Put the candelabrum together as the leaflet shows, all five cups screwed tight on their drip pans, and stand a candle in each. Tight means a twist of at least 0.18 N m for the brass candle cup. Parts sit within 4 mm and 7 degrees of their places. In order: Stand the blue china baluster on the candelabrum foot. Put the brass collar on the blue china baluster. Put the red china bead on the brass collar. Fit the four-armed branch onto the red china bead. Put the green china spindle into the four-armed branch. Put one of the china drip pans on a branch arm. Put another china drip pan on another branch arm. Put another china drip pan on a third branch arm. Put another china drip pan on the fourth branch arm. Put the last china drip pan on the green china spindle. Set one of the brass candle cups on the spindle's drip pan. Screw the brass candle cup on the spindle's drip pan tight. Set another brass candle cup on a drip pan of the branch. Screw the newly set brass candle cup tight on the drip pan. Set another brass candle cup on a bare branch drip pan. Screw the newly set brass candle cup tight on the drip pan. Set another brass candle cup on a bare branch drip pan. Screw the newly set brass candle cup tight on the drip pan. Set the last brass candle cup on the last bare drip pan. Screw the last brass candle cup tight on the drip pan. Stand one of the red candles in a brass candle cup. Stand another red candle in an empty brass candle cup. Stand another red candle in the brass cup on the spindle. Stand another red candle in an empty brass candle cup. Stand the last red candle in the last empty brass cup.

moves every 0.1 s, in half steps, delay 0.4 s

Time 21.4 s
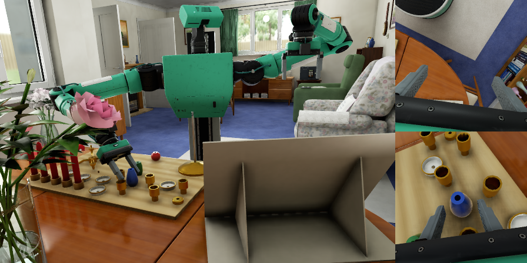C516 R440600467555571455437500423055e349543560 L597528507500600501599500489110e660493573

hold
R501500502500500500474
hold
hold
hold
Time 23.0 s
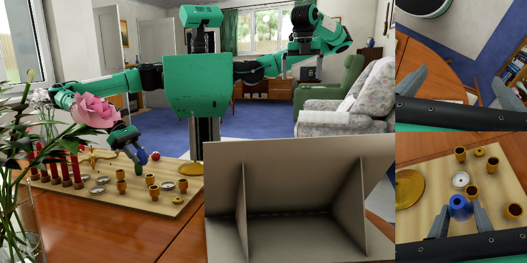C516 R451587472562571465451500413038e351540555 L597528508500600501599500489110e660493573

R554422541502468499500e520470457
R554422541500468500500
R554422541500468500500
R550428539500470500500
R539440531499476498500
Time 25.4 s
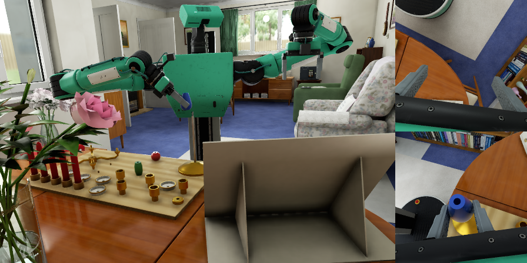C516 R492545495570571507510500401038e368527527 L597529507500600501599500489110e660493573

hold
R499502503
R499506503
R499510503
R498510501
R498510501
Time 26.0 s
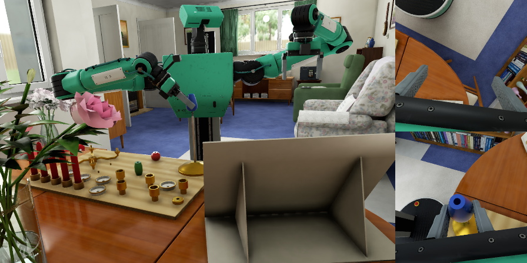C516 R496546496571571507510499401038e371526524 L597529507500600501599500489110e660493573

R498512501
R497512504
hold
hold
hold
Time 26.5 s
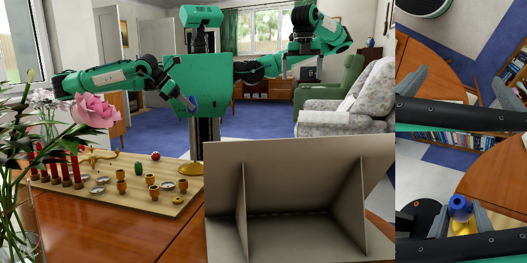C516 R496548496571570507510500401038e371527524 L597529507500600501599500489110e660493573

R499522503501500502500
R499546503
R498564501
R496574502
R497576504e498528505
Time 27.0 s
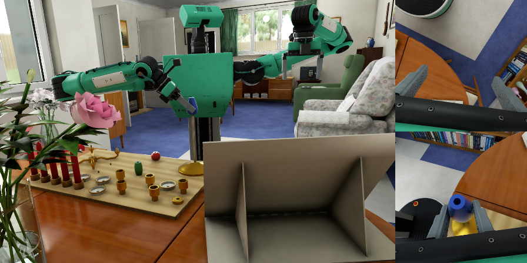C516 R496550496571570507510499400038e371528524 L597529507500600501599500489110e660493573

R497578504
R497576504
R497578504
R496576502
R497578504
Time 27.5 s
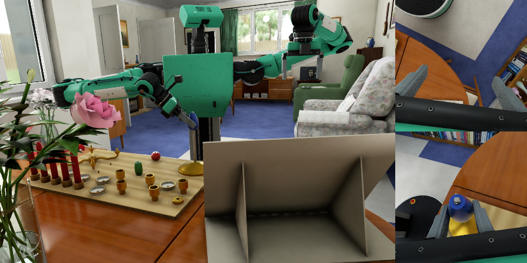C516 R496566496570571507510500400038e371536525 L597529507500600501599500489110e660493573

R497572504
R497566504e505520502
R497548504
R497528504
R497512504
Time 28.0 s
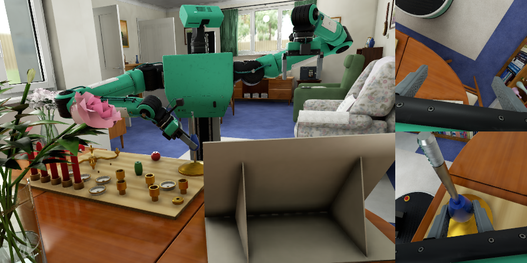C516 R496586495570571507510500400038e371546527 L597529507500600501599500489110e660493573

hold
hold
R498500501500500500500
hold
hold
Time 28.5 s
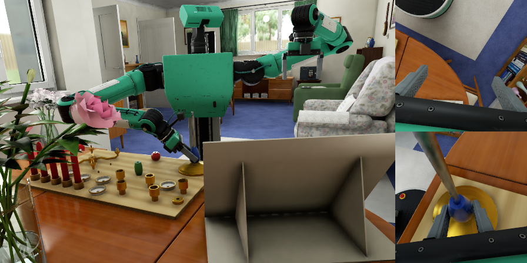C516 R496596495570571507510500400038e372550528 L597529507500600501599500489110e660493573

hold
R499502503500500500517
hold
hold
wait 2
R498500501
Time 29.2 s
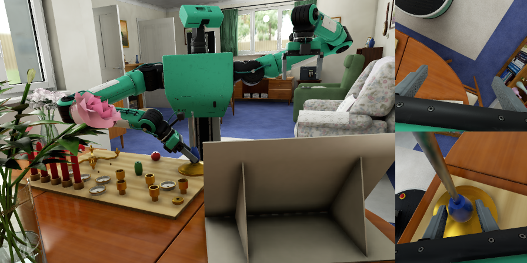C516 R496596496570571507510500400055e372550527 L597529507500600501599500489110e660493573

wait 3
R478492501500500500495
R458484493501498502500
R447478469500496504500
R449478443499492507500
R464484421499490510500
R480490408498488513500
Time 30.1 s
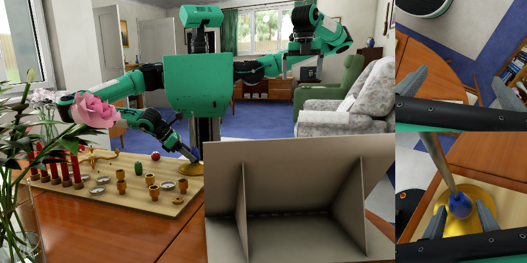C516 R495596495570571507510500400050e371550528 L597529507500600501599500489110e660493573

R487496405498488513500e548478447
R489496404496488514500
R487496405496490514500
R487496405496490514500
R487498405496488514500
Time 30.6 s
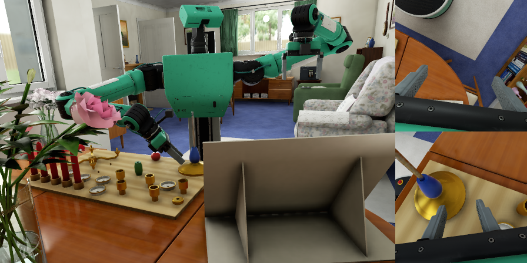C516 R484591477563576512518500402050e372546526 L597529507500600501599500489110e660493573

R487502405496488514500e574476448
R488514406496490514500
R487526414493490513500
R489530433494492510500
R492524452495494507500
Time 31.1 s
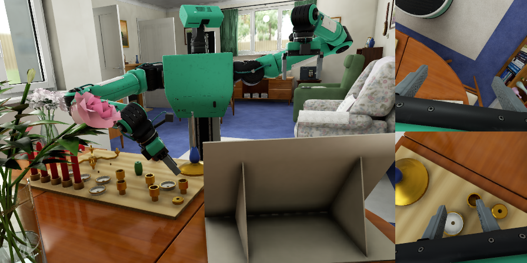C516 R481590451553583516529501404050e387542512 L597529507500600501599500489110e660493573

R496516475
hold
hold
hold
hold
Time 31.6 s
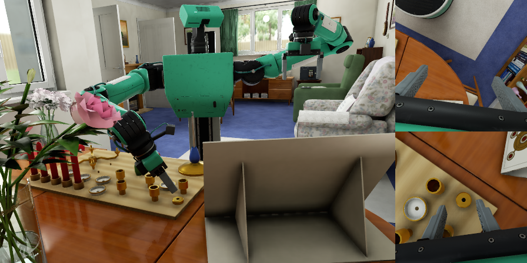C516 R479595432544588517536500407050e405540503 L597529507500600501599500489110e660493573

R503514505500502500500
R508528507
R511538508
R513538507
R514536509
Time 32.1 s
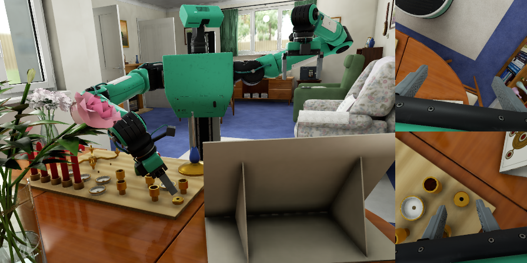C516 R479595432544588517536500407050e406540503 L597529507500600501599500489110e660493573

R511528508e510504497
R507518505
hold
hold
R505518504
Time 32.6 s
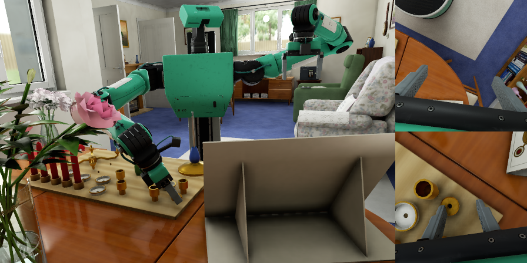C516 R482603434544588517535500406050e408545503 L597528508500600501599500489110e660493573

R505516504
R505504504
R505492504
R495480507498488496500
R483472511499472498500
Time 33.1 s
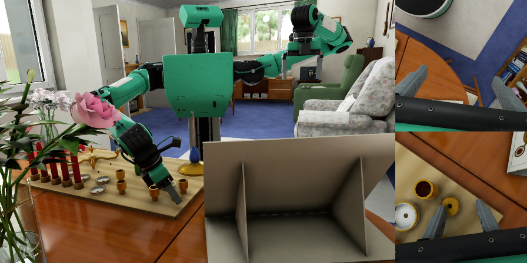C516 R482604434543589517536501407050e409544502 L597529508500600501599500489110e660493573

R478472514499466498500
R480474513499466498500
R485484510500478500500
hold
hold
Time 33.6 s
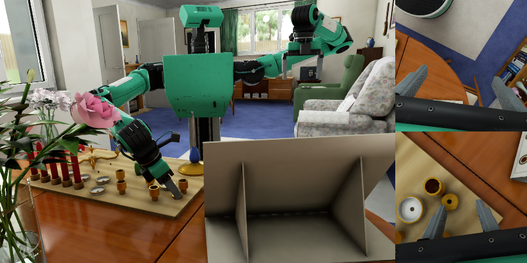C516 R481600435542588521544500410050e409543502 L597529507500600501599500489110e660493574

hold
hold
hold
R498500501
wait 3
R502510512
R506520524
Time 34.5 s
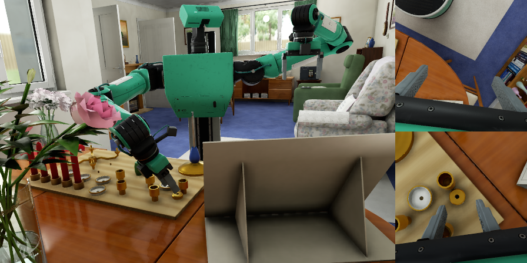C516 R478597436538588527558500418050e410541502 L597529507500600501599500489110e660493573

R509530525
R510534519
R512534514e504508500
R510528510
R506514506
hold
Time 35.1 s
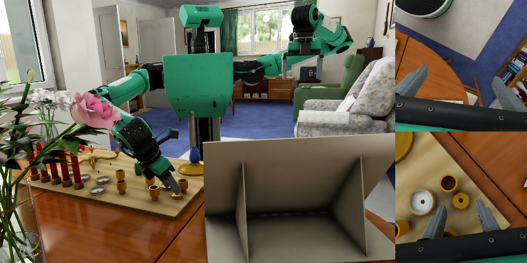C516 R480600440538588527558500418050e408543503 L597529507500600501599500489110e660493573

hold
hold
R498500501500498500471
hold
hold
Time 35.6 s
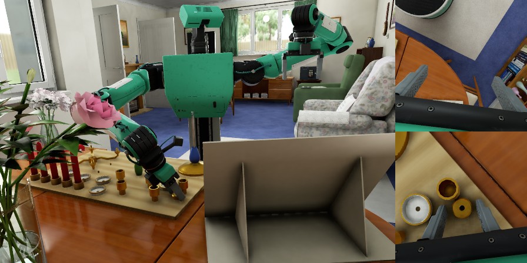C516 R482606442538588527558500418050e408545503 L597529507500600501599500489110e660493574

hold
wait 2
R491484491497500499500
R484464483
R487438493
R497420511
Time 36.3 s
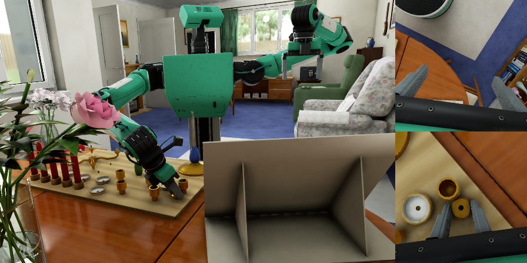C516 R482606442538588528559500419033e408545503 L597529507500600501599500489110e660493574

R503408530e472452504
R507412546e463450511
R509420563
R513428575
R513432579
